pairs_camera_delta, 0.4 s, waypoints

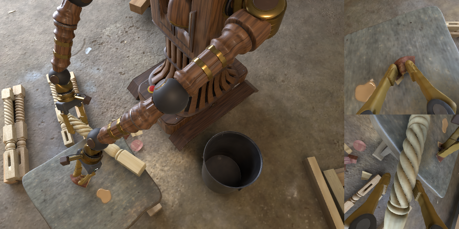R -373 44 1002, 13 86 49, -49 48 -72, 53. L -330 225 911, -47 70 53, -64 -69 34, 20. Camera 1266, 0 -45 -90

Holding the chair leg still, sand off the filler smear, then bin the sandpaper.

R: position x=+0 y=+0 z=+0 rotation rx=-0.1 ry=+0.0 rz=+0.2 grip=-51 | L: position x=+2 y=+0 z=+5 rotation rx=-0.4 ry=-0.4 rz=+0.2 grip=-13
